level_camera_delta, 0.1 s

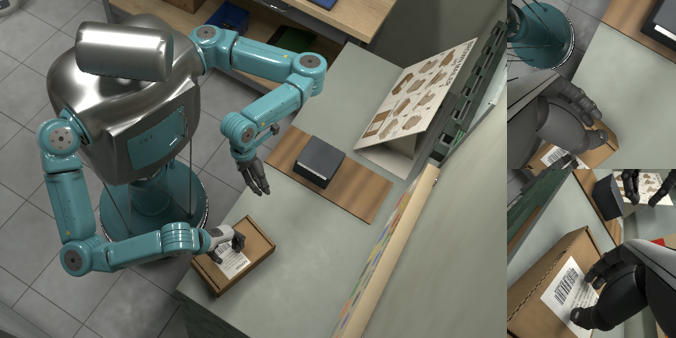R 28 1280 416, 27 93 -26, 75 -3 66, 40, tips 15 19 124, 21 74 125, 4 75 125. L 121 1189 568, 54 57 -62, 35 -82 -45, 15, tips 15 -32 124, 21 -62 126, 4 -62 126. Base. Camera 2209, 7 88 47, 100 -8 0

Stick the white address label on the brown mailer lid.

R485496517500500500501t500500500i500500500m500500500 L499499500500500500501t500500500i500499500m500500500 B500500500
